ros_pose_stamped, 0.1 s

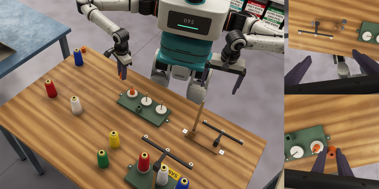R 324 -279 130, 0 -1 -100, -65 -76 0, 27. L 392 202 286, 0 0 -100, 0 -100 0, 128. Base. Camera 1241 91 1144, -62 -17 -76, -30 95 3
right_pose: {position: {x: 0.3237, y: -0.2792, z: 0.1303}, orientation: {x: 0.938, y: -0.346, z: 0.002, w: 0.003}}
right_gripper: {position: 0.0274}
left_pose: {position: {x: 0.3916, y: 0.2021, z: 0.2860}, orientation: {x: -1.000, y: -0.001, z: 0.000, w: 0.000}}
left_gripper: {position: 0.1280}
base: {forward: 0.0000, left: 0.0000, turn_left: 0.000}

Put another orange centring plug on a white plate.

right_pose: {position: {x: 0.3390, y: -0.2320, z: 0.1441}, orientation: {x: 0.941, y: -0.338, z: 0.002, w: 0.002}}
right_gripper: {position: 0.0125}
left_pose: {position: {x: 0.3917, y: 0.2022, z: 0.2859}, orientation: {x: -1.000, y: -0.001, z: 0.000, w: 0.000}}
